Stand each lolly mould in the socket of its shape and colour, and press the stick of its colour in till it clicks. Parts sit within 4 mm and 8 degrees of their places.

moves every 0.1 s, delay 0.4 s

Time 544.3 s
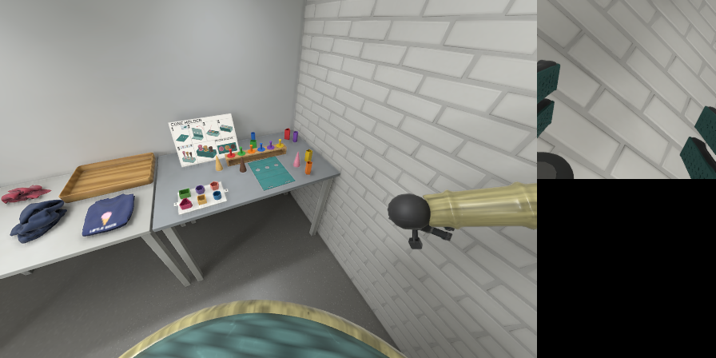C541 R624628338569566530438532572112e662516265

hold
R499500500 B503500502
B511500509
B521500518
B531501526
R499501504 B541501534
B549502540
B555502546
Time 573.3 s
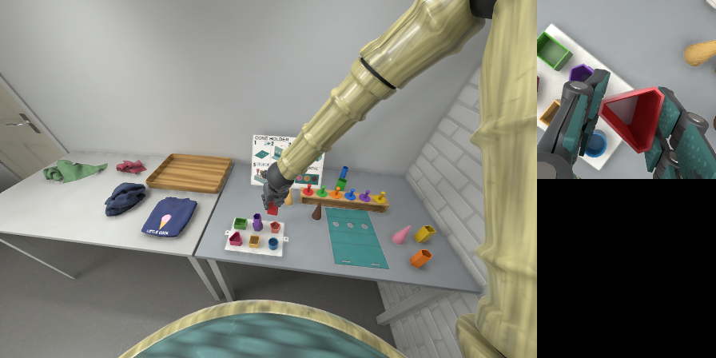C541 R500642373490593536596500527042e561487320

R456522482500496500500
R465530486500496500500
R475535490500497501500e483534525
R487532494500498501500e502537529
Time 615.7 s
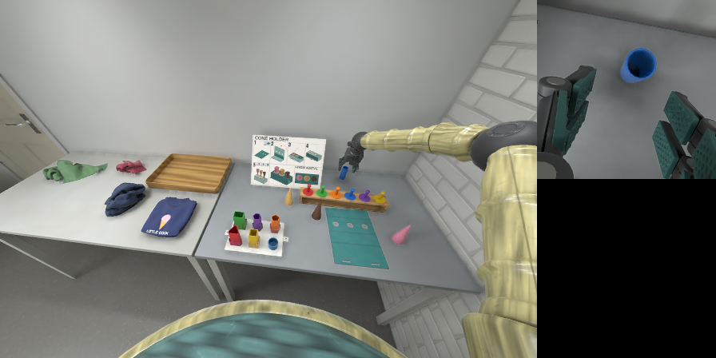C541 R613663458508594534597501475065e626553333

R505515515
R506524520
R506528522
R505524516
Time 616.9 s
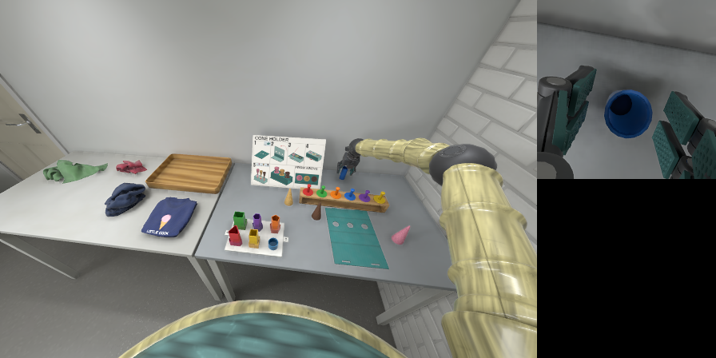C541 R617677469509593535597500475065e619571341

R499500500
hold
R499498500500500500493
R499489500500500500504
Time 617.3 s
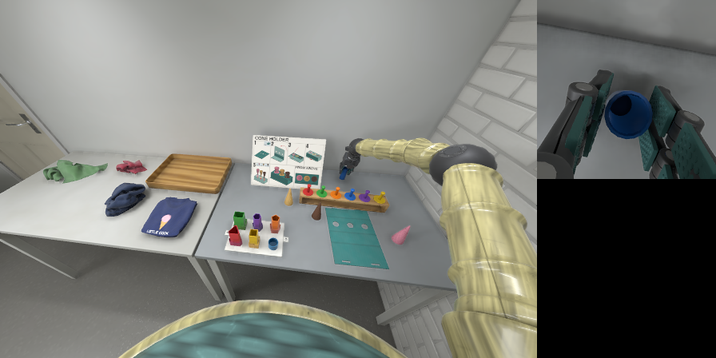C541 R617677469509593535597500475033e619571341

R499478499e505487496
R498463497e509479493
R495453495500498500500
R491448490499497500500
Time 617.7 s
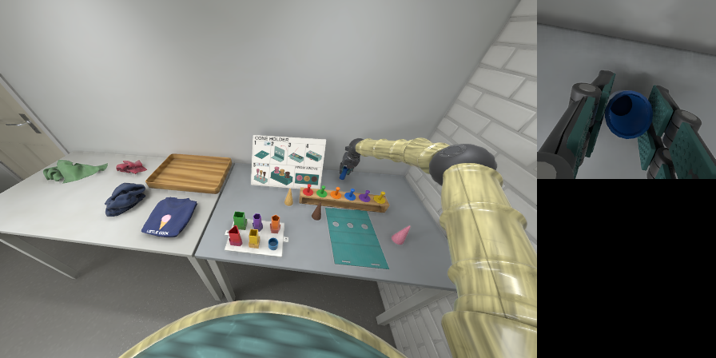C541 R617676469509593535597500475033e619571341

R485451485499497500500
R477457478500497500500e512461482
R471465470500496500500e514462479
R467476465499496500500e511465480
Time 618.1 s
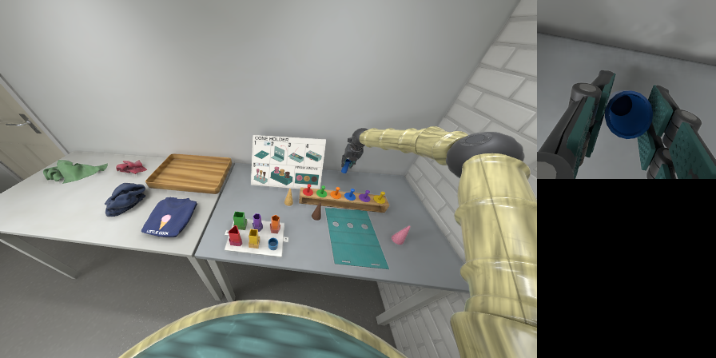C541 R616660468508593535597500477033e622561338

R464485462499496500500e507468482
R461494461499496500500e505473484
R460498460499496500500e503476486
R461500460499495501500
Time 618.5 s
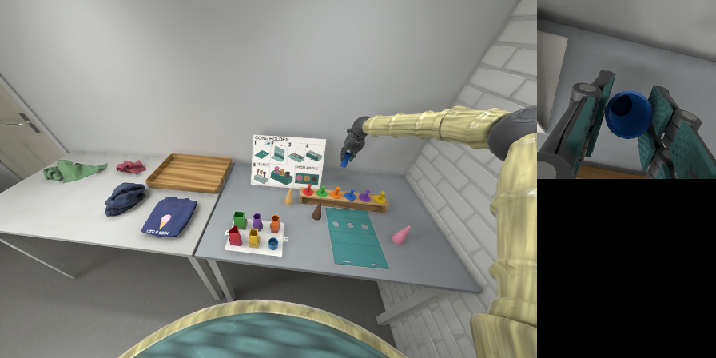C541 R606643457507593536598500482033e627544330

R461502460499495501500
R461502460499495500500e496481492
R460502460499496500500e495482493
R460502460499496500500e494483494
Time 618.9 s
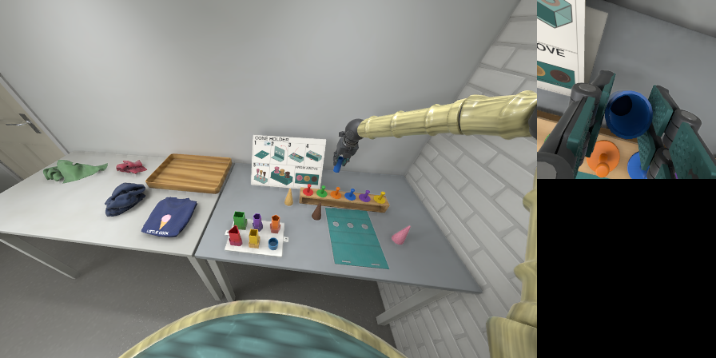C541 R589640440505593536599499488033e629531323

R460502460499495500500
R461502460499495501500
R461501460499495501500e490485497
R461502460499495500500e489487499
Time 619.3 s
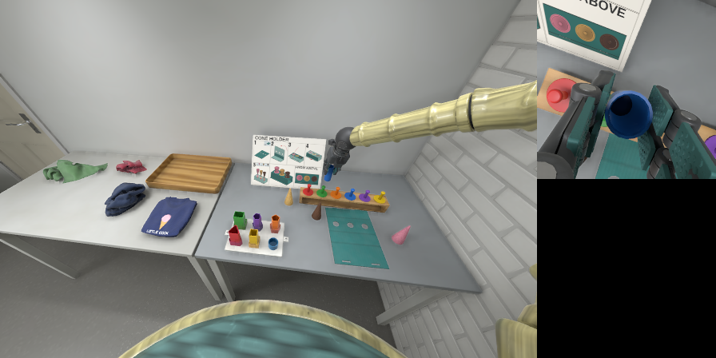C541 R573640423502593536600500494033e628522319

R461502461500495500500e487487501
R461502461500496500500e486488502
R461501460499495500500e484489503
R461501460499495500500e483490504
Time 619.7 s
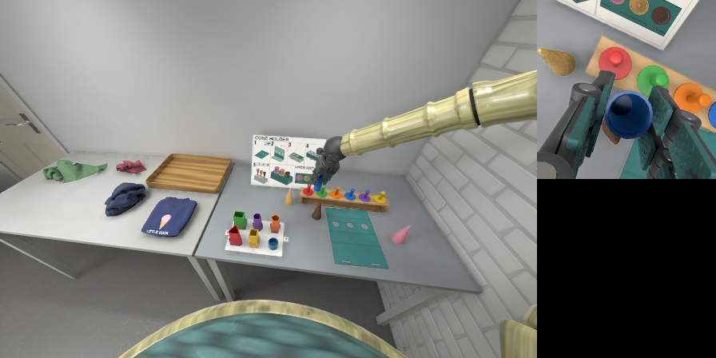C541 R556641406499593536600500502033e623514317

R461501461499496500500e482492506
R462502461499496500500
R462503460500496501500
R462505461500496501500
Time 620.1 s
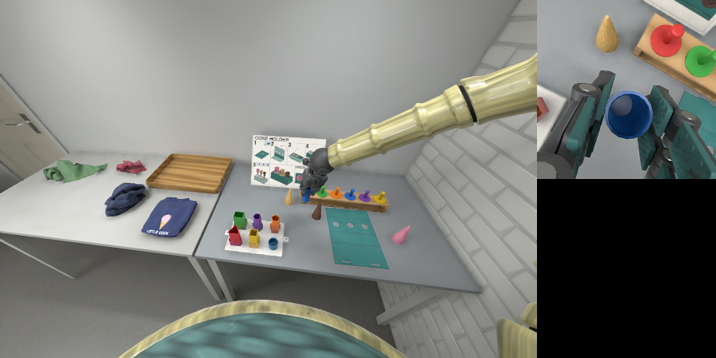C541 R539642388497593536600500509033e617508318

R462508461499496500500e476502514
R463514463499496500500
R466522465500496501500
R473530472500497501500
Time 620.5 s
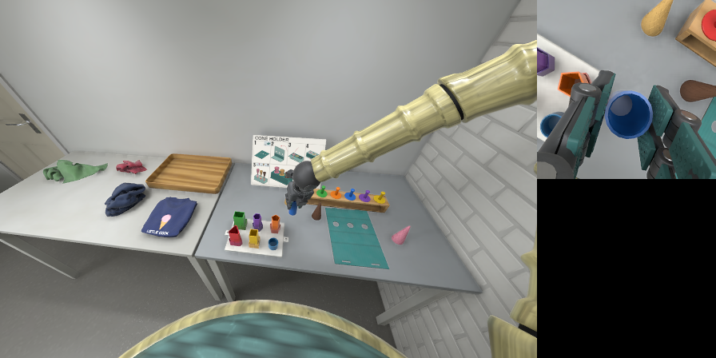C541 R523643371495593536599500514033e608505321

R480536480500497500500
R489533490
R496524496
R500512498
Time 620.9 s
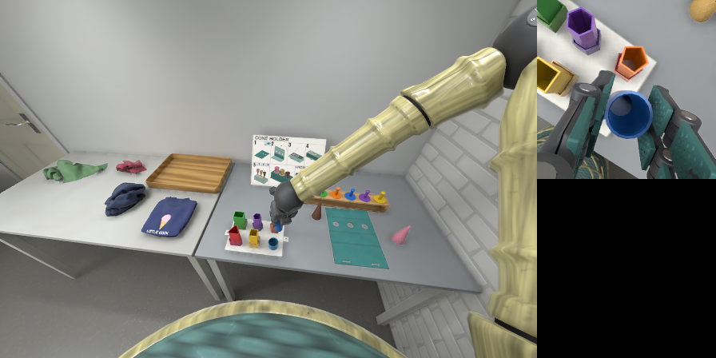C541 R508650355493593535598500520033e596508329

hold
R500500500
hold
hold
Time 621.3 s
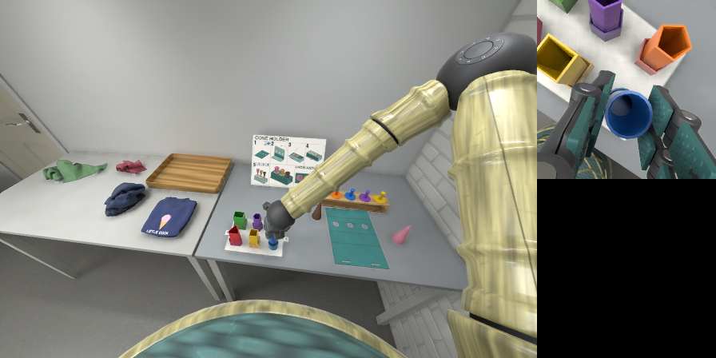C541 R504662351493593535598500522033e589520338

hold
hold
R501499500
hold
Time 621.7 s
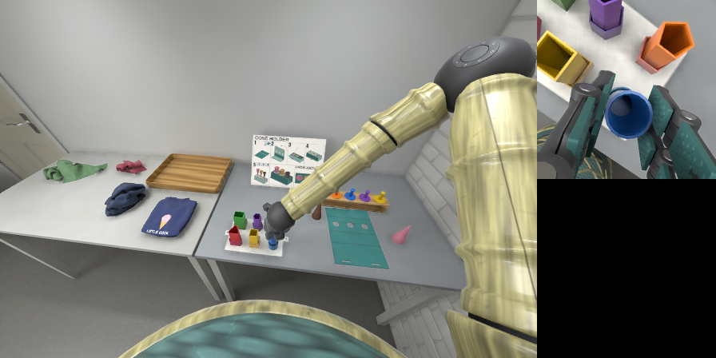C541 R504663351493593535598500522033e589521339

hold
hold
R500505500500500501500
R500512501
R500518501
